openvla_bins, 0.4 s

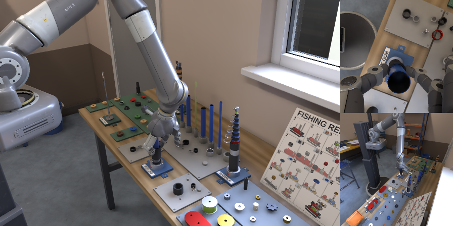R -52 133 1196, -21 73 65, 63 -40 67, 28, tips 0 -26 174, 30 106 171, 0 25 177, -30 95 176. Base. Camera 763, -4 -89 -46

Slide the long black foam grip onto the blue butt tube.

128 135 132 128 128 128 21 128 128 128 128 128 128 128 128 128 128 128 128 128 128 128
